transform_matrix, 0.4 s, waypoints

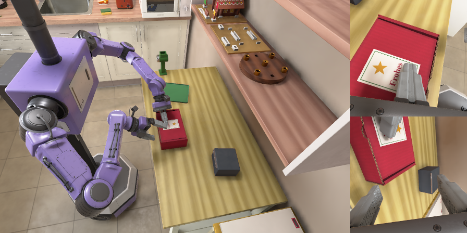R 439 -70 156, 80 15 -58, 56 11 82, 94. L 474 36 91, 25 -67 -70, -94 -34 0, 0. Base. Camera 473 -637 954, 5 64 -77, 100 -1 6
right matrix: -0.182 0.565 0.805 0.439 0.983 0.109 0.146 -0.070 -0.006 0.818 -0.575 0.156; gripper: 0.094
left matrix: 0.239 -0.939 0.246 0.474 -0.656 -0.343 -0.672 0.036 0.716 -0.001 -0.698 0.091; gripper: 0.000
base: 0.000 0.000 0.000

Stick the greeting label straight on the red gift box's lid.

right matrix: -0.181 0.565 0.805 0.440 0.984 0.108 0.145 -0.070 -0.005 0.818 -0.575 0.156
left matrix: 0.251 -0.936 0.246 0.475 -0.661 -0.351 -0.663 0.070 0.707 0.004 -0.707 0.130; gripper: 0.036
